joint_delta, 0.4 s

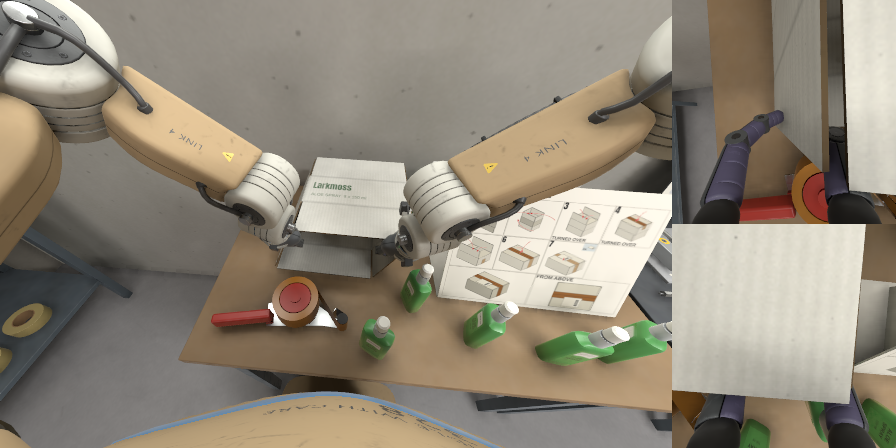R joints 115 0 -128 114 -55 -16 -71, 419 -113 104, 45 0 -89, 0 -100 0, 1, tips 0 -7 146, 0 10 146. L joints 114 1 -130 111 -62 -15 -79, 436 162 104, 46 15 -88, -5 -98 -19, 0, tips 0 10 146, 0 -7 146. Torso joints 556. Base. Head 4 48. Camera 98 6 563, 66 5 -75, 7 -100 0

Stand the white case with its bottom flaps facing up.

R533499527508472540540499t500505498i500493497 L535514521522488527504499t500495498i500505498 B500500500
